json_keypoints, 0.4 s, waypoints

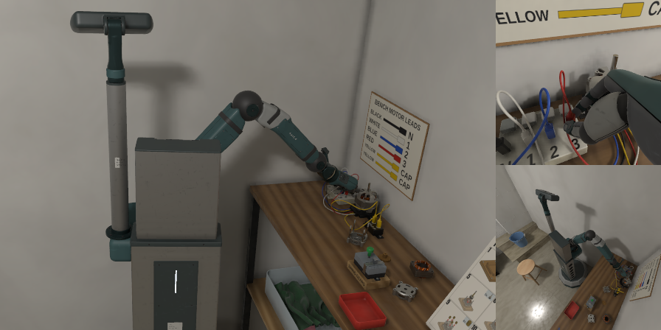R 276 -643 56, 59 -26 -76, -44 -89 -5, 1, tips 16 35 123, 16 58 125, 7 45 63. Base. Camera -1495 -14 943, 91 -12 -40, -10 -99 7
{"arm": {"points": [204.7, -612.3, 147.8, 280.5, -633.4, 56.5, 271.0, -652.4, 55.6], "thumb": [15.8, 34.9, 123.4], "index": [16.2, 57.6, 124.6], "middle": [6.5, 44.6, 63.0]}, "base": [0.0, 0.0, 0.000]}

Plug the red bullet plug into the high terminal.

{"arm": {"points": [204.9, -611.0, 138.5, 280.3, -633.0, 47.3, 271.5, -650.9, 46.4], "thumb": [16.3, 41.8, 121.4], "index": [17.2, 50.8, 122.4], "middle": [6.5, 44.1, 63.2]}, "base": [0.2, 0.0, 0.000]}
